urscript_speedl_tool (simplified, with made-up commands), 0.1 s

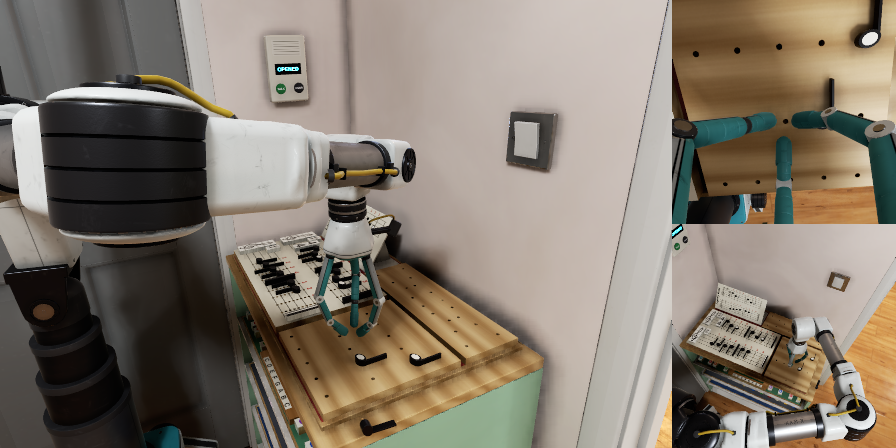R 8 404 590, 0 100 0, -18 0 -98, 17, tips 0 -15 199, 13 7 199, -13 7 199. Base. Camera 1249, -2 34 94, 100 5 0

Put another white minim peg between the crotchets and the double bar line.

speedl(in_tool([0.045, 0.110, 0.009, 0.02, -0.08, -1.39]), a=5)
rq_move(231)
set_thumb([0.000, 0.000, 0.000])
set_index([0.000, 0.000, 0.000])
set_middle([0.000, 0.000, 0.000])
set_base([0.000, 0.000, 0.00])
